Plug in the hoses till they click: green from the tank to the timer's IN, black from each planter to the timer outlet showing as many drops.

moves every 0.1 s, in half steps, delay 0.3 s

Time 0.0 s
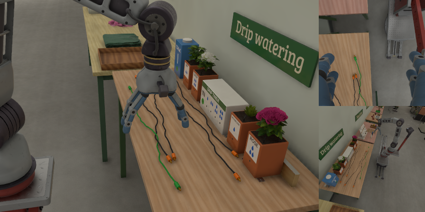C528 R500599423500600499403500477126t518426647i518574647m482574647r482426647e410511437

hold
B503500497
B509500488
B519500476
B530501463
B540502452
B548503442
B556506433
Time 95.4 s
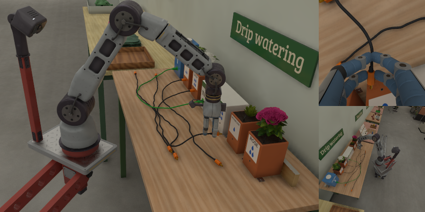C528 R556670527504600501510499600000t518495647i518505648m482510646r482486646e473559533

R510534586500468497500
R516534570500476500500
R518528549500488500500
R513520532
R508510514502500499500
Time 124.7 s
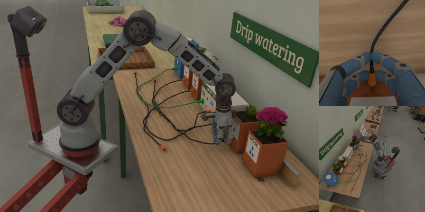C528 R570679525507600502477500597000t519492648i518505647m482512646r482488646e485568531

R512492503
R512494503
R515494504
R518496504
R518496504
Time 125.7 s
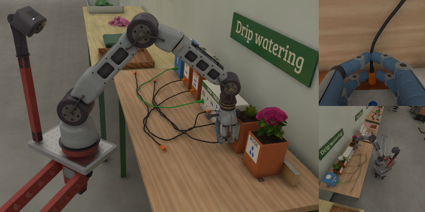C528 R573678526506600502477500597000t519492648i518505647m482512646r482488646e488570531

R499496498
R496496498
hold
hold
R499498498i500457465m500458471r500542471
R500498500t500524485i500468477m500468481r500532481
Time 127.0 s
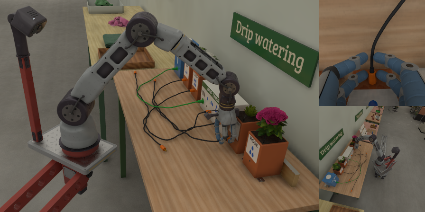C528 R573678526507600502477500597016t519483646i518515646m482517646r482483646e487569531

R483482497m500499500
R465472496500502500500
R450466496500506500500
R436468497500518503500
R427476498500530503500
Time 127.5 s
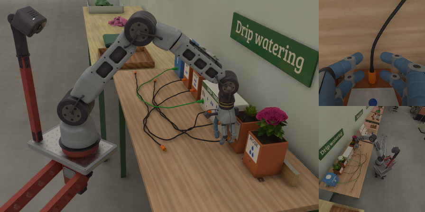C528 R572676526507600502477500597029t519478647i518522646m482522646r482478647e485568531

R428484500501536504500
R432490502501538504500
R440494501499538506500
R442496502498538504500
R445498502501538504500
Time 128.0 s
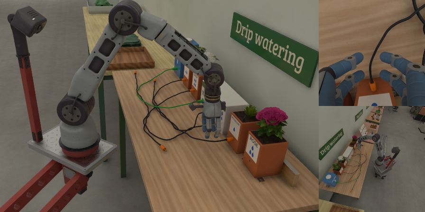C528 R556669525507600501494500600028t519478647i518522646m482522646r482478646e472559532

R445500502501538504500
R447500501501538504500
R450500502501536504500
R450500502502536503500
R450502502502538503500
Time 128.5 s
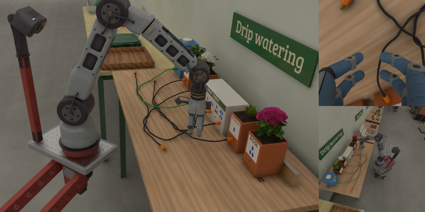C528 R542669526503600499527500596028t519478647i518522646m482522646r482478646e461554533

R450504502502538503500
R450508502501538504500
R448510500502538503500
R447514501502538503500
R446518500502538503500
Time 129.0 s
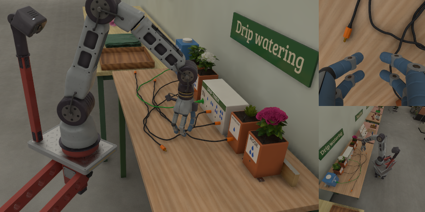C528 R529669527501600500557500582028t519478647i518522646m482522646r482478646e453551534

R446522500501534502500
R449524497501530502500
R456524497501524502500
R467522499501516502500
R477516499501510502500
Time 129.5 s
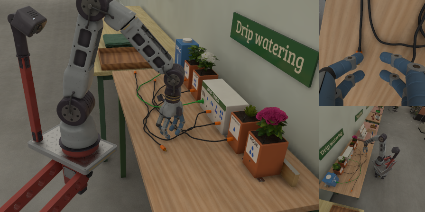C528 R515673527499600502580500560028t519478647i518522646m482522646r482478646e445548534

hold
R497504500
R500500500
hold
hold
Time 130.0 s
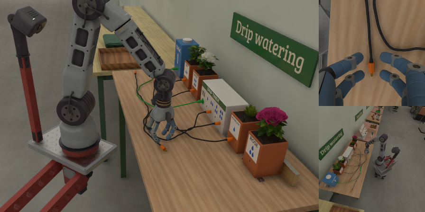C528 R508678527498600503588500548028t519478647i518522646m482522646r482478646e443548534

R500506500
R498514501
R497526500500498500500
R496538501
R497540500500498500500
R498532501
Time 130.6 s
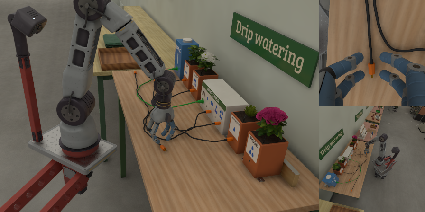C528 R507680527498600503587500549028t519478647i518522646m482522646r482478646e444548534

R500518500
R500510500
R500506500
hold
R500502500
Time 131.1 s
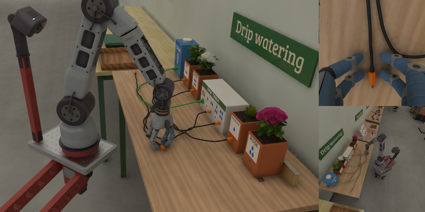C528 R507687527498600503587500550028t519478647i518522646m482522646r482478646e451550533

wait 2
Rt500502500i500499500m500499500r500502500
Rt500505500i500496500m500496500r500505500
Rt500505500
Rt500505500i500496500m500496500r500504500
Rt500505500i500496500m500496500r500504500
Rt500505500i500496500m500496500r500504500
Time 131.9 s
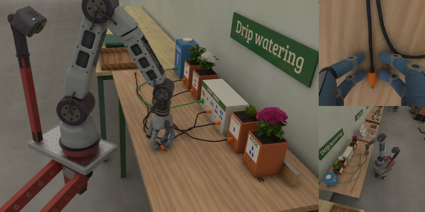C528 R507687527498600503587500550022t519482647i518520646m482520646r482480646e451550533

Rt500505500i500496500m500496500r500504500
Rt500505500i500496500m500496500r500504500
Rt500505500i500496500m500496500r500504500
Rt500505500i500496500m500501500r500499500
Rt500505500i500496500m500501500r500499500
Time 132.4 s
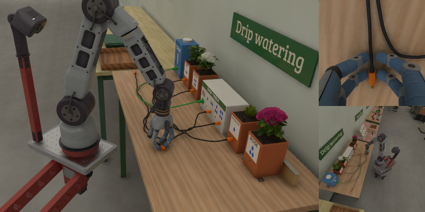C528 R507687527498600503587500550009t519489647i518514646m482515646r482485646e451550533

Rt500506500i500496500
Rt500506499i500495500
Ri500494499
Rt500503499i500493499
Rt500510496i500488495m500491497r500509497
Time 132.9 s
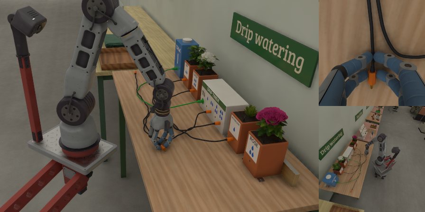C528 R507687527498600503587500550000t519495648i518511647m482515646r482485646e451550533

Rt500521488i500472484m500474488r500526488
Rt500532478i500458469m500461475r500539475
Rt500534475i500455465m500458471r500541471
Rt500534476m500459472r500540472
hold
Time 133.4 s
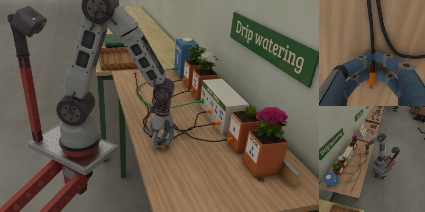C528 R507687527498600503587500550000t519496648i518510648m482514646r482488646e451550533

hold
R502490499
R503478498500498500500
R511458495499492498500
R519442489499482498500
R530432481499472498500
R543434471497466500500
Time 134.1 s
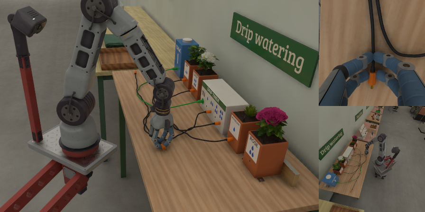C528 R507685527498600503587500550000t519496648i518510648m482513646r482488645e450550533

R554448466497464500500
R561462461498462497500
R561480459498462497500
R561490459498462497500
R561498459498462497500
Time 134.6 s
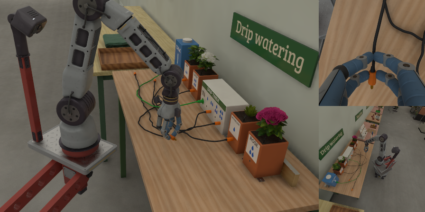C528 R516671521499600501573500569000t519496648i518510648m482513646r482488645e445548533

R560498460498462497500
R559500458498462497500
R560502460498462497500
R560502460499462496500
R563502460499462496500
